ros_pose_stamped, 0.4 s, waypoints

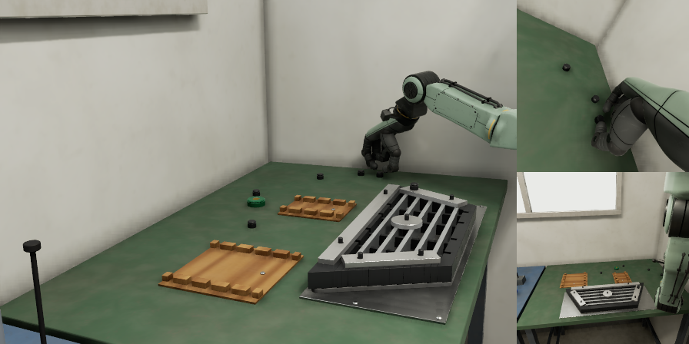R 565 -365 14, 0 0 -100, 71 -71 0, 13, tips 22 34 129, 24 79 131, 8 52 89, -13 48 79. Base. Camera 387 1175 417, 31 -92 -25, -95 -31 -4
pose: {position: {x: 0.5647, y: -0.3651, z: 0.0141}, orientation: {x: 0.924, y: 0.382, z: -0.001, w: 0.000}}
gripper: {position: 0.0130}
thumb: {thumb_x: 0.0224, thumb_y: 0.0336, thumb_z: 0.1286}
index: {index_x: 0.0236, index_y: 0.0790, index_z: 0.1306}
middle: {middle_x: 0.0082, middle_y: 0.0522, middle_z: 0.0893}
ring: {ring_x: -0.0133, ring_y: 0.0480, ring_z: 0.0793}
base: {forward: 0.0000, left: 0.0000, turn_left: 0.000}

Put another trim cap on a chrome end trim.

pose: {position: {x: 0.5647, y: -0.3651, z: 0.0001}, orientation: {x: 0.924, y: 0.383, z: -0.002, w: 0.001}}
gripper: {position: 0.0106}
thumb: {thumb_x: 0.0224, thumb_y: 0.0361, thumb_z: 0.1286}
index: {index_x: 0.0236, index_y: 0.0755, index_z: 0.1306}
middle: {middle_x: 0.0082, middle_y: 0.0523, middle_z: 0.0882}
ring: {ring_x: -0.0133, ring_y: 0.0480, ring_z: 0.0794}
base: {forward: 0.0007, left: 0.0000, turn_left: 0.000}
